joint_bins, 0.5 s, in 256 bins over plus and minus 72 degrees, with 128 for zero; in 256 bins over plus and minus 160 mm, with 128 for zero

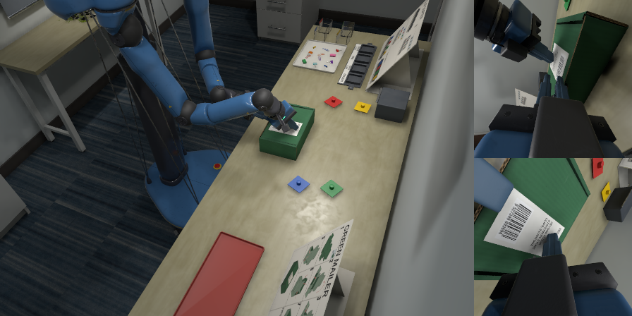R joints -11 19 97 22 -88 -126, 604 -27 910, 36 46 -82, 50 64 58, 0. L joints -50 -8 106 -69 -56 -19, 494 -13 917, 98 3 -21, -21 -1 -98, 12. Torso joints 656. Base. Camera 968 -1069 1923, -36 58 -73, 89 44 -8

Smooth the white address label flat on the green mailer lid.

128 126 134 128 124 130 0 139 109 153 142 134 113 101 128 128 128 128
